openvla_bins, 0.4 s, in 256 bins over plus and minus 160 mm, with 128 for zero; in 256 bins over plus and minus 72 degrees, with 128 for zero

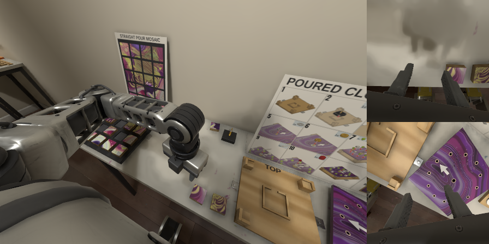R 402 208 219, 0 72 70, 95 -22 23, 58. L 2 151 380, 0 72 70, 79 43 -44, 52. Base. Head 25 44. Camera 433, 0 -72 -69

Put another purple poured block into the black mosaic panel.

128 128 128 128 128 128 134 159 154 105 128 117 118 120 128 128 128 128 128
